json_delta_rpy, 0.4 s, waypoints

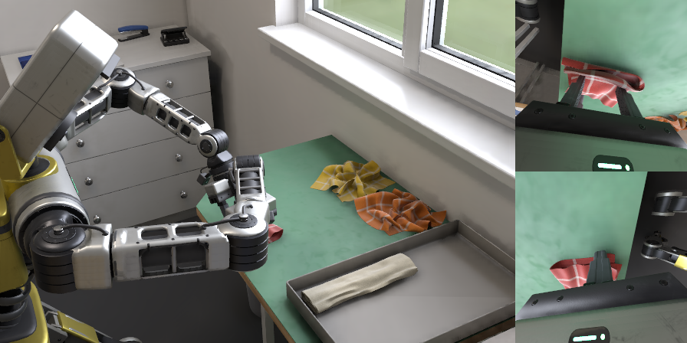R 468 -36 14, 0 1 -100, -97 -23 0, 0. L 487 55 19, 12 -49 -86, 97 23 0, 56. Base. Camera 20 -1078 875, 35 79 -50, 90 -44 -5

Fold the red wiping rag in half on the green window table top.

{"right": {"position": {"x": -4.6, "y": -0.3, "z": -3.0}, "rotation": {"roll": -0.5, "pitch": 0.1, "yaw": 0.0}}, "left": {"position": {"x": 0.2, "y": 0.1, "z": -1.1}, "rotation": {"roll": 0.1, "pitch": 0.0, "yaw": 0.0}}, "base": {"forward": 0.2, "left": 0.0, "turn_left": 0.0}}
